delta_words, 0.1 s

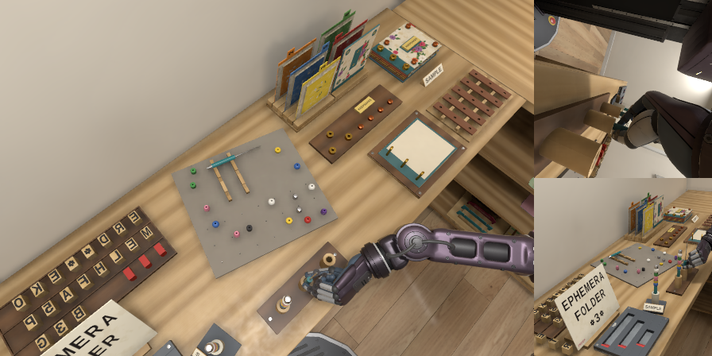R 100 671 105, -85 48 24, -30 -5 -95, 0, tips 13 30 104, 13 49 106, 6 37 57, -8 35 51, -18 34 46. Camera 737, 3 90 43, 100 -3 0

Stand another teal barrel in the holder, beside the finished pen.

R down 2 tipaway 0 close 1t501505499i500496499m500500500r500500500l500500500
